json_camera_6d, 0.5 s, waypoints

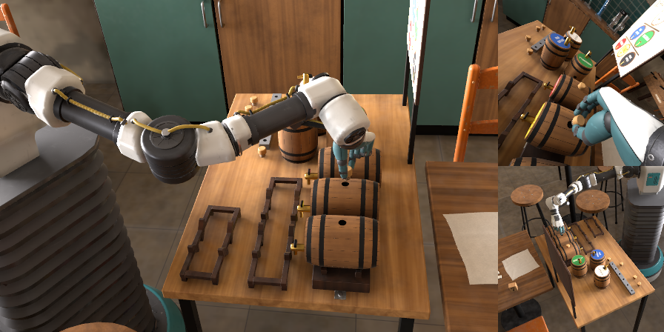R 211 5 1179, 9 78 62, 33 -61 73, 16, tips 15 30 124, 24 59 125, 6 63 125, -10 43 56, -23 42 51. Base. Camera 918, -10 -79 -60
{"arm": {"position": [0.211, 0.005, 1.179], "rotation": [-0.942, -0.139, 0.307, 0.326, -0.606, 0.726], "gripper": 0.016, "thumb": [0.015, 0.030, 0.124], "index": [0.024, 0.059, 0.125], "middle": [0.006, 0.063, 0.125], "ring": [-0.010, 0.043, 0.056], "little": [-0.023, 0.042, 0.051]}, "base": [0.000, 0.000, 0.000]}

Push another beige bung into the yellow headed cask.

{"arm": {"position": [0.207, 0.011, 1.181], "rotation": [-0.941, -0.133, 0.312, 0.326, -0.605, 0.726], "gripper": 0.001, "thumb": [0.016, 0.040, 0.121], "index": [0.023, 0.054, 0.124], "middle": [0.006, 0.058, 0.123], "ring": [-0.011, 0.043, 0.055], "little": [-0.022, 0.042, 0.051]}, "base": [0.000, 0.000, 0.000]}
